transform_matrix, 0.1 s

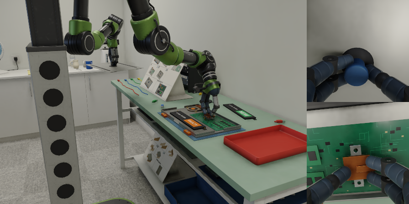R 528 -107 42, 0 0 -100, 0 100 0, 19, tips 0 -17 145, 12 18 147, -12 18 147. L 235 467 213, 0 0 -100, -8 100 0, 12, tips 0 15 144, 12 -14 146, -12 -13 145. Base. Camera -120 -993 423, 37 88 -30, 92 -39 -1
right matrix: -1.000 0.000 -0.003 0.528 0.000 1.000 0.002 -0.107 0.003 0.002 -1.000 0.042; gripper: 0.019; thumb: 0.000 -0.017 0.145; index: 0.012 0.018 0.147; middle: -0.012 0.018 0.147
left matrix: -0.996 -0.084 -0.001 0.235 -0.084 0.996 -0.001 0.467 0.001 -0.001 -1.000 0.213; gripper: 0.012; thumb: 0.000 0.015 0.144; index: 0.012 -0.014 0.146; middle: -0.012 -0.013 0.145
base: 0.000 0.000 0.000

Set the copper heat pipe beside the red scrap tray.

right matrix: -1.000 0.001 -0.002 0.528 0.001 1.000 0.002 -0.107 0.002 0.002 -1.000 0.048; gripper: 0.004; thumb: 0.000 0.010 0.130; index: 0.012 -0.005 0.137; middle: -0.012 -0.005 0.137
left matrix: -0.996 -0.084 -0.001 0.235 -0.084 0.996 -0.001 0.467 0.001 -0.001 -1.000 0.214; gripper: 0.000; thumb: 0.000 0.003 0.139; index: 0.012 0.000 0.140; middle: -0.012 -0.001 0.140
